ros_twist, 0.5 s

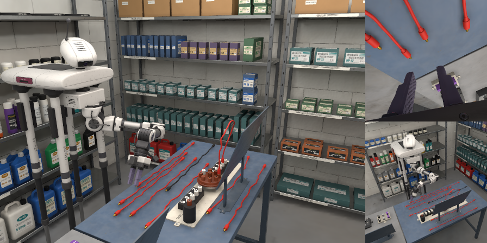R 697 -263 142, 3 -55 -83, 97 -20 17, 32. Base. Camera 1472 -1234 835, -45 84 -31, 88 47 -1

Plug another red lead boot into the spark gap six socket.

twist: {linear: {x: -0.079, y: -0.101, z: -0.132}, angular: {x: -0.35, y: 0.34, z: 0.35}}
gripper: {position: 0.032}
cmd_vel: {linear: {x: 0.000, y: 0.000}, angular: {z: 0.000}}
